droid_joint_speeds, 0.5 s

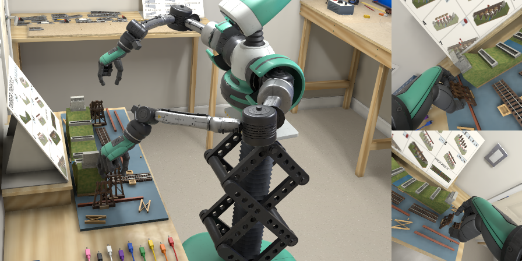R joints 111 67 -97 119 69 -71 55, 505 -228 203, 0 0 -100, 100 0 0, 20, tips 15 22 124, 15 72 125, 7 43 74, -10 40 66, -21 39 60. L joints 97 62 -98 103 61 -57 51, 571 260 103, 0 0 -100, -100 0 0, 28, tips 15 -16 124, 14 -75 125, 6 -44 67, -9 -41 59, -21 -40 54. Torso joints 276. Base. Camera 777 1657 981, -28 -84 -46, -96 29 6

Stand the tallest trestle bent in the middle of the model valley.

[0.00, 0.00, 0.00, 0.00, 0.00, 0.00, 0.00, 0.79, 0.000, 0.000, 0.000, 0.000, 0.000, 0.000, 0.000, 0.000, 0.000, 0.000, 0.000, 0.000, 0.000, 0.000, 0.000, 0.07, 0.03, 0.07, 0.05, 0.09, -0.11, -0.05, 0.86, 0.000, 0.000, 0.000, 0.000, 0.000, 0.000, 0.000, 0.000, -0.007, -0.002, -0.003, -0.004, -0.001, -0.003, -0.003, 0.000, 0.000, 0.000, 0.000]
